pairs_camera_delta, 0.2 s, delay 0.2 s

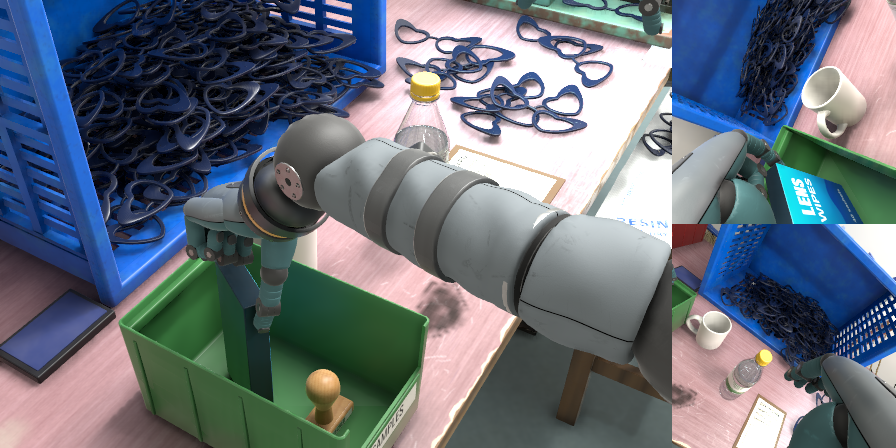R 231 -198 729, 2 77 64, -85 -33 42, 96, tips 15 -12 123, 21 106 124, 4 106 125, -13 107 122, -28 104 102. L -81 56 706, -18 81 56, 47 57 -67, 44, tips 15 -7 125, 16 -86 126, 7 -44 63, -10 -42 57, -22 -42 51. Camera 1400, -1 -77 -64

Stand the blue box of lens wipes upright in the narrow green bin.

R: position x=+0 y=+0 z=+0 rotation rx=+0.0 ry=-0.1 rz=+0.1 | L: position x=+1 y=+2 z=+3 rotation rx=+0.1 ry=+0.0 rz=+0.1 grip=-15 thumb thumb_x=+1 thumb_y=-12 thumb_z=+0 index index_x=+0 index_y=+11 index_z=+0 middle middle_x=+0 middle_y=-1 middle_z=+0 ring ring_x=+0 ring_y=-1 ring_z=-1 little little_x=+0 little_y=+0 little_z=+0
